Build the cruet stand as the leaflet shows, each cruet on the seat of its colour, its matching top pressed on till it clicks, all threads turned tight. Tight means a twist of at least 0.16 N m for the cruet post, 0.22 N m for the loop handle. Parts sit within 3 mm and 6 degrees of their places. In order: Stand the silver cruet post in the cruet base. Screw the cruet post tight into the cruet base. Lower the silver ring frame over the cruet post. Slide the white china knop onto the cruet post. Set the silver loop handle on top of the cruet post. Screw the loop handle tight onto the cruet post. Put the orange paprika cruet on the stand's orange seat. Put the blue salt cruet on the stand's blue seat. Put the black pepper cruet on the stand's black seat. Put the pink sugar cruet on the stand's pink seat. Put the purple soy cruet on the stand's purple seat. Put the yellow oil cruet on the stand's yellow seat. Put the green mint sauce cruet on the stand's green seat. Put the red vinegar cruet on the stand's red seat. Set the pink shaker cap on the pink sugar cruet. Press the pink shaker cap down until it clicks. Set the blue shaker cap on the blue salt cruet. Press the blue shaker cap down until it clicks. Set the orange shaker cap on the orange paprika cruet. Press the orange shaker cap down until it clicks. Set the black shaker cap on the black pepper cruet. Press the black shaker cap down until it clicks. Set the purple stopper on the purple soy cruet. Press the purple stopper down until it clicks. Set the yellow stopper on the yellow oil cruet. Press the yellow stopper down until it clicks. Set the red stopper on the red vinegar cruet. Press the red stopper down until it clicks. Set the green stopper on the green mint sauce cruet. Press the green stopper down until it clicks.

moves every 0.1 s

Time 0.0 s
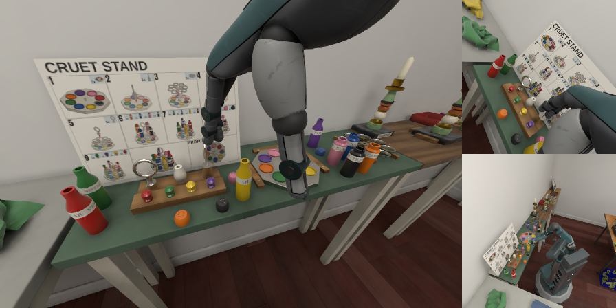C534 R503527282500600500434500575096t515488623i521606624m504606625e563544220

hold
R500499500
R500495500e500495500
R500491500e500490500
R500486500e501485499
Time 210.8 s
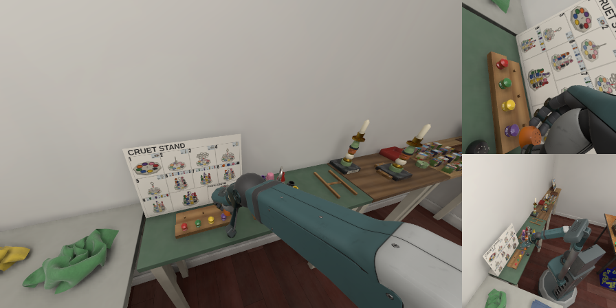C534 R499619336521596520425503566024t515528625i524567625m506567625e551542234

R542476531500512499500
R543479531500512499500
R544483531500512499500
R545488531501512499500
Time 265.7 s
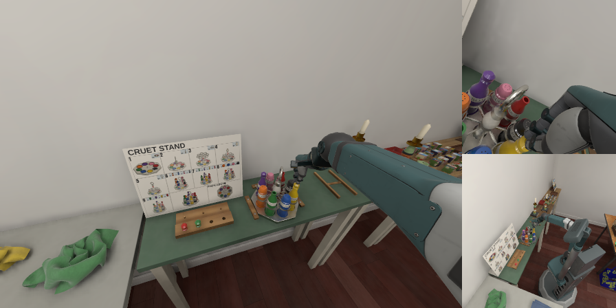C534 R563605356500600500512500599000t514540625i523549625m507550625e552542239

Rt500504499i501501500
hold
hold
Rt500503499
Ri500502500
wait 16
R497491497500499500500i501504501m499500500
R493483493500498500500t500497500i502509502m500506501
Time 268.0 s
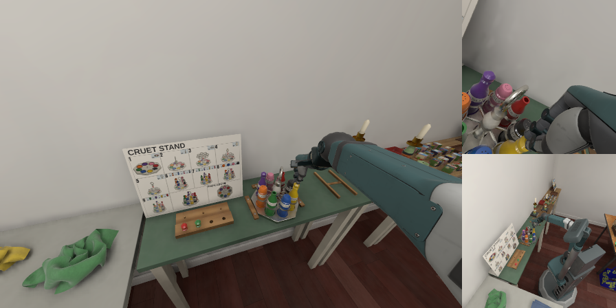C534 R562604355500600500512500599000t514540625i523548625m506550625e552542238

R483480486500496500500t500488500i503516502m501515501
R471482481500494500500t500484500i501519500m500518500
R460488478500491500500i500516499
R453495477500488500500
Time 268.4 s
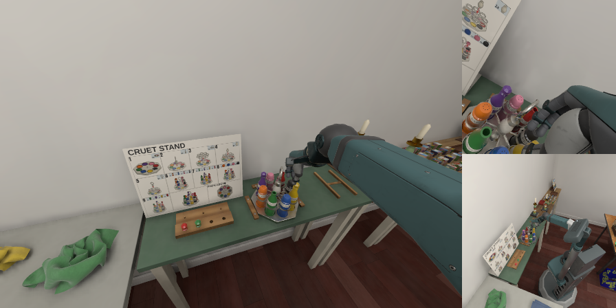C534 R553597349500600501505499600020t514529625i525563626m507565625e551542230

R449501480500487500500t501498500i499504500m500503500
R446505482499487501500
R444510485499486501500
R444513488500486500500
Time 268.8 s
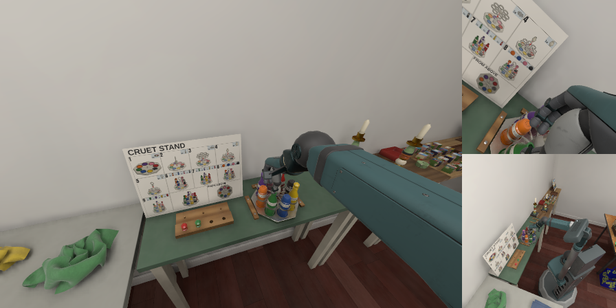C534 R530598340501600500483500599030t515525625i524569626m506569625e553543225

R444515489500486501500
R444516491500486501500
R444517492499487501500
R444518493499487501500
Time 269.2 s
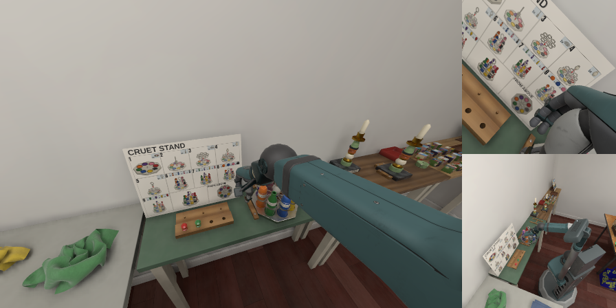C534 R508605337501600500464500593030t515525625i524569626m506569625e553542229

R444519494500487501500
R444520494500488501500
R444520494500489501500
R445520493500489501500
